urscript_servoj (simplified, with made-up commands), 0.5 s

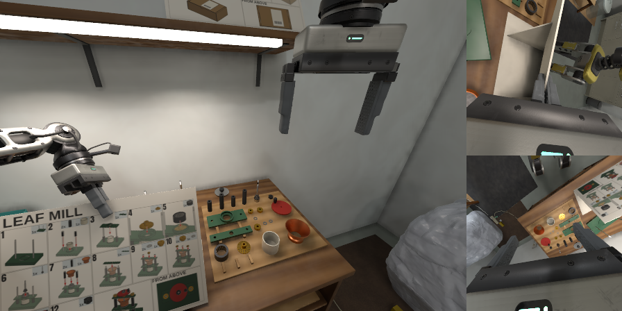R joints 152 24 -120 84 -36 99 -131, 384 -126 471, 0 0 -100, 0 100 0, 110. L joints 118 61 -125 77 -38 95 -55, 421 325 246, -30 -54 -79, -83 -27 50, 3. Torso joints 401. Base. Head 2 24. Camera 133 4 529, 91 4 -41, 4 -100 0
right: servoj([2.6569, 0.4248, -2.0989, 1.4660, -0.6361, 1.7344, -2.2920])
right: rq_move(0)
left: servoj([2.0574, 1.0584, -2.1854, 1.3398, -0.6681, 1.6615, -0.9568])
left: rq_move(249)
set_torso([0.401])
set_base([0.000, 0.000, 0.0000])
set_head([0.0429, 0.4178])

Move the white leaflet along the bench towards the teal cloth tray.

left: servoj([2.1174, 1.0404, -2.1439, 1.2981, -0.6473, 1.7637, -0.8992])
left: rq_move(255)
